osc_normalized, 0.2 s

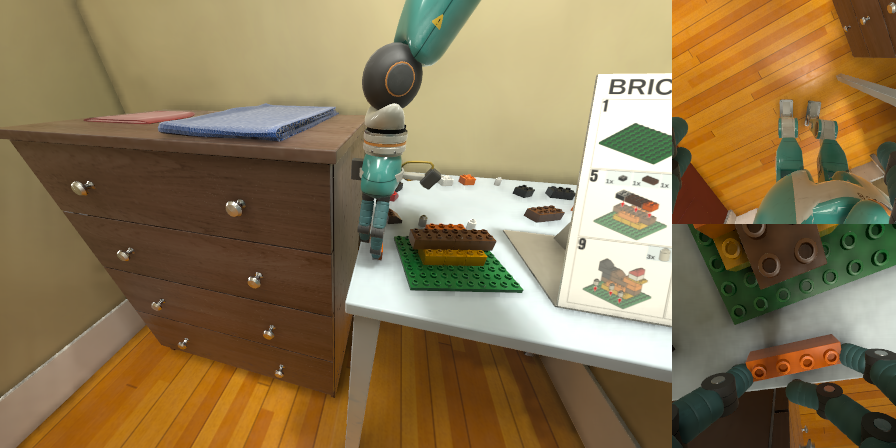R 351 -350 25, 0 0 -100, -42 91 0, 38, tips 0 -29 144, 12 44 147, -12 8 141. L 348 132 389, 0 0 -100, 0 -100 0, 126, tips 0 75 145, 12 -74 147, -12 -74 147. Base. Head -46 32. Camera 170 -64 255, 59 -61 -53, -72 -70 0

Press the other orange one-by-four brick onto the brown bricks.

[-0.007, 0.011, 0.077, 0.000, 0.000, 0.000, 0.63, 0.000, 0.000, 0.000, 0.000, 0.000, 0.000, 0.000, 0.000, 0.000, 0.000, 0.000, 0.000, 0.000, 0.000, 0.000, -1.00, 0.000, 0.000, 0.000, 0.000, 0.000, 0.000, 0.000, 0.000, 0.000, 0.000, 0.000, 0.000, 0.000, 0.000]
